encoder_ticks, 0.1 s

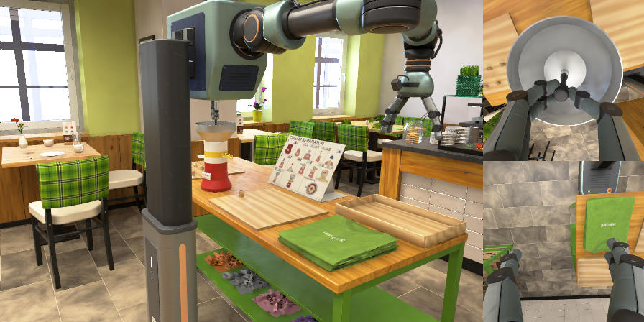R joints -3 93 119 91 -86 -61, 392 -429 440, 0 0 -100, 0 100 0, 126, tips 0 -75 146, 12 74 147, -12 74 147. L joints 8 75 73 71 -91 52, 415 681 383, 3 6 -100, -36 -93 -6, 10, tips 0 13 144, 12 -14 146, -12 -14 145. Torso joints 932. Base. Camera -482 -1002 562, 52 83 -21, 85 -53 0
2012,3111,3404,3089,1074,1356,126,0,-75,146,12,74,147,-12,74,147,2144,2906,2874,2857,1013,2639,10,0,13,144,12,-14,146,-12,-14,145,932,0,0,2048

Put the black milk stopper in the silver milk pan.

2008,3117,3404,3093,1081,1356,126,0,-75,146,12,74,147,-12,74,147,2144,2898,2870,2849,1016,2637,0,0,-10,130,12,8,136,-12,6,137,932,0,0,2048
